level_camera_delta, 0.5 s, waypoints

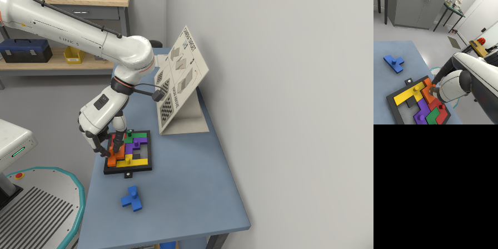R -197 496 412, 1 100 0, -76 1 -65, 0, tips 22 52 176, 23 80 178, 9 65 89, -14 61 79, -31 59 72. Base. Camera 1352, 5 67 74, 100 -7 0

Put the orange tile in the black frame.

R500506500499501501501t503518494i503482493m500500500r500500500l501500500 B500500500
